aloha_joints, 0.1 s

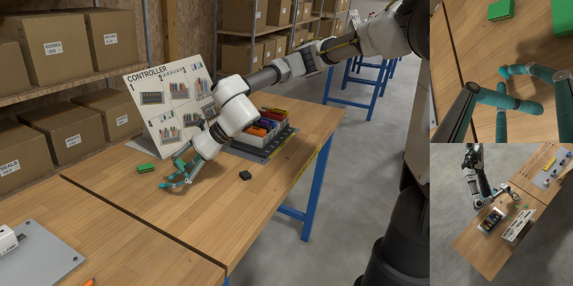R joints 50 54 -72 115 -155 60 62, 582 -159 894, 68 10 -72, -72 -10 -69, 46, tips 0 53 154, 15 9 200, -15 9 199. Torso joints 455. Base. Camera 288 504 1398, 20 -86 -48, -97 -24 2
[0.872, 0.941, -1.260, 2.010, -2.710, 1.055, 1.089, 0.26, 0.000, 0.053, 0.154, 0.015, 0.009, 0.200, -0.015, 0.009, 0.199, 0.455, 0.000, 0.000, 0.000]

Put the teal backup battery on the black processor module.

[0.853, 0.905, -1.264, 1.970, -2.750, 1.054, 1.103, 0.26, 0.000, 0.054, 0.154, 0.015, 0.009, 0.199, -0.015, 0.009, 0.199, 0.455, 0.000, 0.000, 0.000]
